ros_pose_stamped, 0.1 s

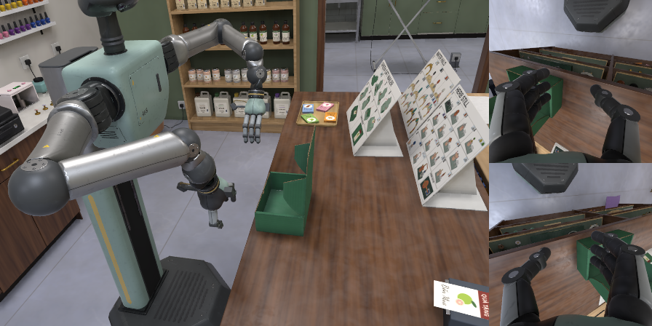R 401 -213 155, 1 44 -90, 0 90 44, 64, tips 0 -42 145, 23 40 147, 0 40 147, -23 40 147. L 402 214 155, -1 -44 -90, 0 90 -44, 64, tips 0 42 145, 23 -40 147, 0 -40 147, -23 -40 147. Base. Camera 707 -989 819, -24 82 -53, 97 23 -8
right_pose: {position: {x: 0.4008, y: -0.2134, z: 0.1549}, orientation: {x: 0.000, y: 0.975, z: 0.223, w: 0.005}}
right_gripper: {position: 0.0640}
right_thumb: {thumb_x: 0.0000, thumb_y: -0.0416, thumb_z: 0.1454}
right_index: {index_x: 0.0230, index_y: 0.0402, index_z: 0.1470}
right_middle: {middle_x: 0.0000, middle_y: 0.0401, middle_z: 0.1470}
right_ring: {ring_x: -0.0230, ring_y: 0.0404, ring_z: 0.1465}
left_pose: {position: {x: 0.4017, y: 0.2143, z: 0.1547}, orientation: {x: 0.001, y: -0.974, z: 0.227, w: 0.003}}
left_gripper: {position: 0.0641}
left_thumb: {thumb_x: 0.0000, thumb_y: 0.0416, thumb_z: 0.1448}
left_index: {index_x: 0.0230, index_y: -0.0403, index_z: 0.1466}
left_middle: {middle_x: 0.0000, middle_y: -0.0402, middle_z: 0.1466}
left_ring: {ring_x: -0.0230, ring_y: -0.0403, ring_z: 0.1466}
base: {forward: 0.0000, left: 0.0000, turn_left: 0.000}

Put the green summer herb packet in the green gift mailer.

right_pose: {position: {x: 0.4006, y: -0.2157, z: 0.1544}, orientation: {x: 0.000, y: 0.974, z: 0.225, w: 0.005}}
right_gripper: {position: 0.0647}
right_thumb: {thumb_x: 0.0000, thumb_y: -0.0421, thumb_z: 0.1454}
right_index: {index_x: 0.0230, index_y: 0.0406, index_z: 0.1470}
right_middle: {middle_x: 0.0000, middle_y: 0.0405, middle_z: 0.1470}
right_ring: {ring_x: -0.0230, ring_y: 0.0400, ring_z: 0.1462}
left_pose: {position: {x: 0.4015, y: 0.2120, z: 0.1552}, orientation: {x: 0.001, y: -0.974, z: 0.226, w: 0.003}}
left_gripper: {position: 0.0647}
left_thumb: {thumb_x: 0.0000, thumb_y: 0.0419, thumb_z: 0.1448}
left_index: {index_x: 0.0230, index_y: -0.0408, index_z: 0.1470}
left_middle: {middle_x: 0.0000, middle_y: -0.0405, middle_z: 0.1467}
left_ring: {ring_x: -0.0230, ring_y: -0.0406, ring_z: 0.1466}
base: {forward: 0.0000, left: 0.0084, turn_left: 0.004}
